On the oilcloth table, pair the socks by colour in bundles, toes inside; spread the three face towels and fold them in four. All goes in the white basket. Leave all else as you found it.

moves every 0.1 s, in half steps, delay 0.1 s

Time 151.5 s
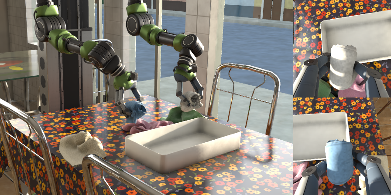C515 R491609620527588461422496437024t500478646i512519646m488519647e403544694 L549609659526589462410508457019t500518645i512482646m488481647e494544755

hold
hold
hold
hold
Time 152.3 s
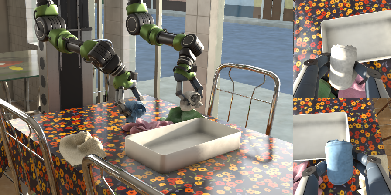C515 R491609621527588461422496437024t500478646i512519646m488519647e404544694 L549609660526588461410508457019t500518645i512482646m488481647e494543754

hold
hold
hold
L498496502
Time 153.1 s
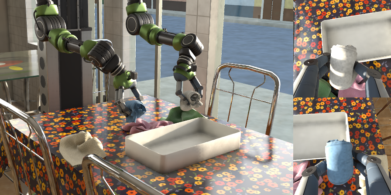C515 R491609621527588461422496437024t500478646i512519646m488519647e403545694 L548609660526588461410508457019t500518645i512482646m488481647e494544755

Re500522498 Le500522500
Re500524498 Le500524500
Re500528500 Le500528500
Re500530500 Le500530500
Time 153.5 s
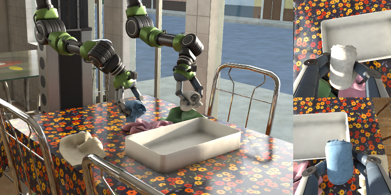C515 R491609621527588461422496437024t500478646i512519646m488519647e403548694 L548609660526588461410508457019t500518645i512482646m488481647e494548755

Re500534498 Le500534500
Re502536498 Le500536498
Re502540498 Le502540498
Re503542496 Le502542498
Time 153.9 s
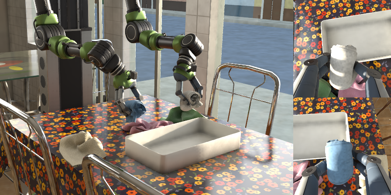C515 R491609621527588461422496437024t500478646i512519646m488519647e403556695 L548609660526588461410508457019t500518645i512482646m488481647e493555755

Re503544496 L500496502e503546496
R500496500e503546496 Le503546496
Re505548495 Le505548495
Re505548495 Le506548493
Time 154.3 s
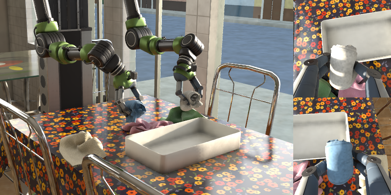C515 R491609621527588461422496437024t500478646i512519646m488519647e403562695 L548609660526588461410508457019t500518645i512482646m488481647e493561755

R498498502e506548493 Le506548493
Re506548493 Le506548493
Re508548491 L498498500e506548491
Re508548491 Le508548489
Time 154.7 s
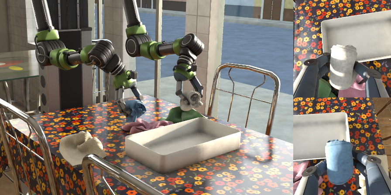C515 R491609621527588461422496437024t500478646i512519646m488519647e403570694 L549609660526588461410508457019t500518645i512482646m488481647e494570755

Re508548489 Le508548489
Re510548490 Le508548489
Re511546488 Le511546488
Re511544488 Le511546488
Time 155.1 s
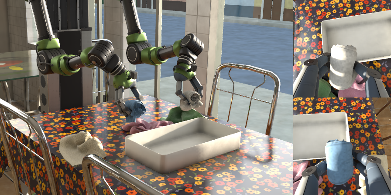C515 R491609621527588461422496437024t500478646i512519646m488519647e404579693 L548609660527588461410508457019t500518645i512482646m488481647e495579753

Re513544486 Le511544488
Re513544486 Le511544486
Re513544486 Le513544486
Re513544484 Le513544484
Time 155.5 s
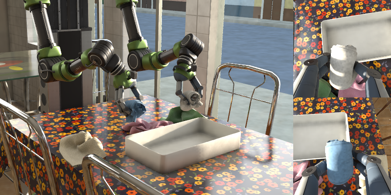C515 R491609621527588461422496437024t500478646i512519646m488519647e406587691 L548609660527588461410508457019t500518645i512482646m488481647e497587752

Re516544483 Le513544484
Re516544483 Le514544482
Re516542483 Le516542483
Re516540483 Le516540483
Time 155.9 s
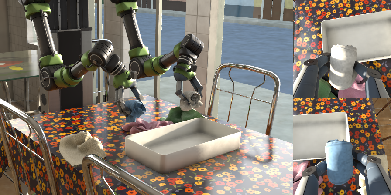C515 R491609621527588461422496437024t500478646i512519646m488519647e408595689 L548609660527588461410508457019t500518645i512482646m488481647e499594749

Re516538483 Le516538483
Re516538481 Le516538481
Re518538481 L498500502e516538481
Re516534483 Le514534482
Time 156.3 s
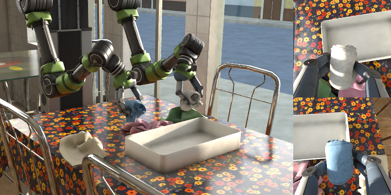C515 R491609621527588461422496437024t500478646i512519646m488519647e411602686 L548609660527588461410508457019t500518645i512482646m488481647e501601746

R498500502e513528484 Le513528484
Re513522486 Le511522486
Re511518488 Le511518488
Re510516490 Le508516489
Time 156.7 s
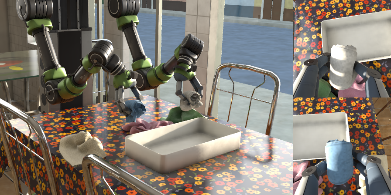C515 R491609621527588461422496437024t500478646i512519646m488519647e413608683 L548609660526588461410508457019t500518645i512482646m488481647e503607744

R500500500
Re508512491 Le506512493
hold
L498502502
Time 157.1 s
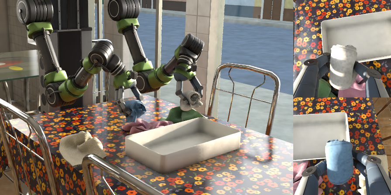C515 R491609621527588461422496437024t500478646i512519646m488519647e414610682 L548609660527588461410508457019t500518645i512482646m488481647e504609742

hold
hold
hold
L500498502
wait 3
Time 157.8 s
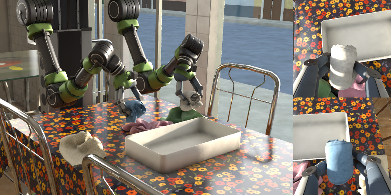C515 R491609621527588461422496437024t500478646i512519646m488519647e415611682 L548609660526588462410508457019t500518645i512482646m488481647e505610742

hold
R513500495502500500500
R533500487504502501500
R559504474505502503500
R577508465507502504500
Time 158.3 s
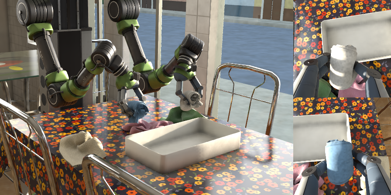C515 R494609619526589462422496438024t500478646i512519646m488519647e416610681 L548609660527588461410508457019t500518645i512482646m488481647e505610742

R587514457509502506500
R587520455509502506500
R584526450509502506500
R580532449509500506500
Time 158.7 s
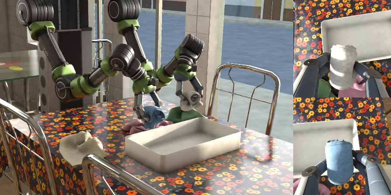C515 R509612612522592467421497438024t500478646i512519646m488519647e426601674 L549609660526588462410508457019t500518645i512482646m488481647e505610742

R575542446511500506500
R568554449511500504500
R557566453509500504500
R545576462507500504500
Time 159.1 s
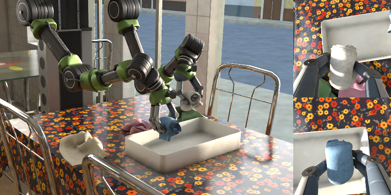C515 R523620603518595474421498438024t500478646i512519646m488519647e436588665 L549609660526588462410508457019t500518645i512482646m488481647e505610742

R530580474505500503500
R518578483
R508566491502500500500
R501550496
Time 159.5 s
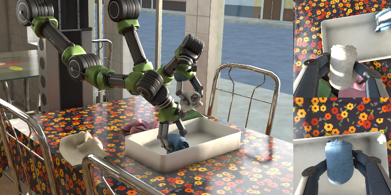C515 R528634598516596477421498438024t500478646i512519646m488519647e442576660 L549609660526588461410508457019t500518645i512482646m488481647e505610742

R498528500
hold
hold
R497498504
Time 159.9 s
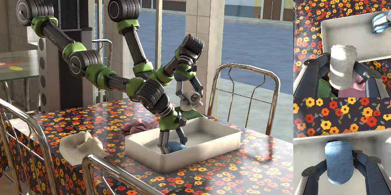C515 R529640597516596477421498438024t500478646i512519646m488519647e444572658 L549609660526588461410508457019t500518645i512482646m488481647e505610742

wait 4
R495496503
hold
hold
hold
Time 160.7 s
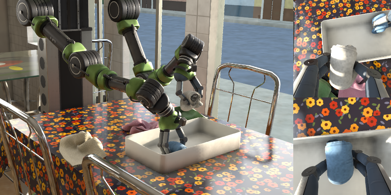C515 R529640597516596477421498438024t500478646i512519646m488519647e443573658 L549609660526588461410508457019t500518645i512482646m488481647e505610742

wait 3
R495500503
R495504503
R495508503e503496495
R496508501
R498508502
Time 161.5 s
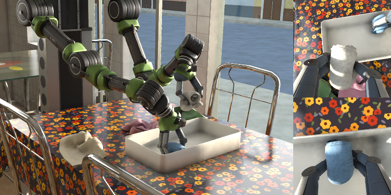C515 R528641597516596477421498438024t500478646i512519646m488519647e443573658 L549609660526588461410508457019t500518645i512482646m488481647e505610742

R498504502
R497504504
hold
R495496503
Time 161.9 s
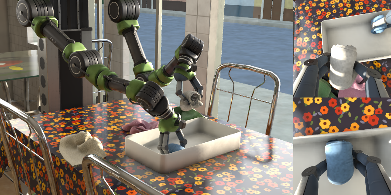C515 R529642597516596477421498438023t500479646i512519646m488519647e444572658 L548609660526588461410508457019t500518645i512482646m488481647e505611742

hold
hold
hold
hold
hold
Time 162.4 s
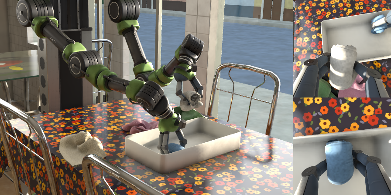C515 R528642597516596477421498438024t500479646i512519646m488519647e444573658 L549609660526588461410508457019t500518645i512482646m488481647e505611742

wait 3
Rt500499499i500501500m500501500
Rt500488501i500513502m500513502
Rt500472501i500529501m500529501
R497500504t500468500i500533500m500533500
Rt500476498i500525498m500531497
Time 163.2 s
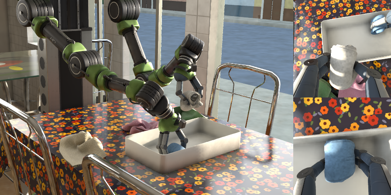C515 R528642597516596477421498438058t500461647i512537648m488535648e444573658 L549609660526588461410508457019t500518645i512482646m488481647e505611742

Rt500488498m500523496
Rm500516496
Ri500502500m500505499
Rt500499500m500496501
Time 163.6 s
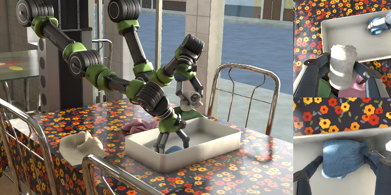C515 R529642597515596477421498438099t500444645i512555646m488563645e444573658 L549609660526588462410508457019t500518645i512482646m488481647e505611742

Rm500493502
hold
hold
hold
